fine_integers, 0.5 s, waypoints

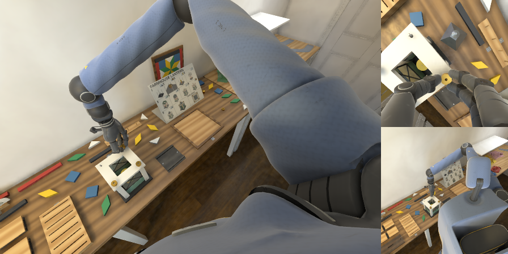R 668 106 220, 0 -1 -100, 94 -34 0, 12, tips 0 -17 176, 15 18 178, -15 16 177. Base. Camera 129 -34 901, 58 -26 -77, -40 -91 0
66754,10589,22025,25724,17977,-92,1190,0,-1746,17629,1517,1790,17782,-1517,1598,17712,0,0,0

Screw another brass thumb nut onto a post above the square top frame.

66747,10584,21638,25729,17983,-87,0,0,-512,17133,1517,590,17282,-1517,725,17416,0,-2,2
